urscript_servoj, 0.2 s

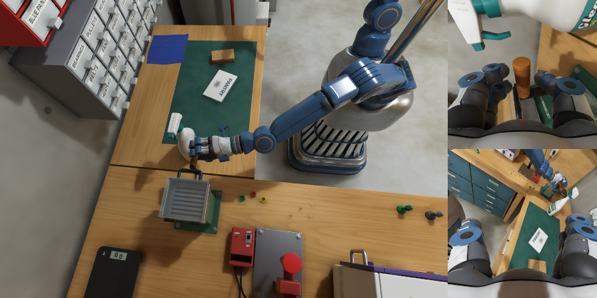R joints -7 14 -4 85 45 83 -31, 446 -52 1200, -3 89 -45, 89 23 40, 115, tips 0 -72 116, 15 70 117, -15 70 117. L joints 21 38 -16 69 123 23 -139, 700 544 1057, 96 22 -18, -18 0 -98, 34, tips 0 29 116, 15 -27 118, -15 -27 118. Torso joints 71. Camera 515 807 1762, 13 -37 -92, -99 -12 -9
servoj([-0.1285, 0.2443, -0.0622, 1.4876, 0.7806, 1.4421, -0.5449]) # right
rq_move(0) # right
set_thumb([0.000, -0.072, 0.116]) # right
set_index([0.015, 0.070, 0.117]) # right
set_middle([-0.015, 0.070, 0.117]) # right
servoj([0.3681, 0.6565, -0.2797, 1.1997, 2.1554, 0.3959, -2.4288]) # left
rq_move(180) # left
set_thumb([0.000, 0.029, 0.116]) # left
set_index([0.015, -0.027, 0.118]) # left
set_middle([-0.015, -0.027, 0.118]) # left
set_torso([0.071])

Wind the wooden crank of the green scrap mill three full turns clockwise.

servoj([0.4040, 0.7842, -0.2284, 0.9661, 1.9425, 0.3247, -2.2044]) # left
rq_move(218) # left
set_thumb([0.000, 0.021, 0.115]) # left
set_index([0.015, -0.020, 0.117]) # left
set_middle([-0.015, -0.020, 0.117]) # left
